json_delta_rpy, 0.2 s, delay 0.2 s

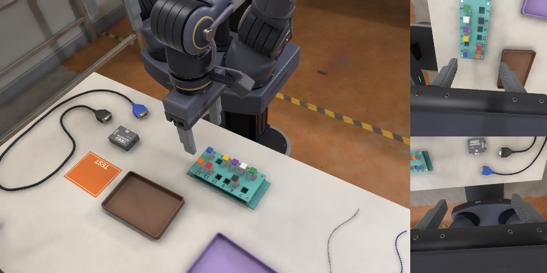R 375 40 291, 0 0 -100, 0 -100 0, 110. L 447 284 154, 0 0 -100, 100 0 0, 71. Camera 754 567 628, -48 -44 -76, -57 82 -11

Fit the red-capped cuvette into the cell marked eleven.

{"done": true}
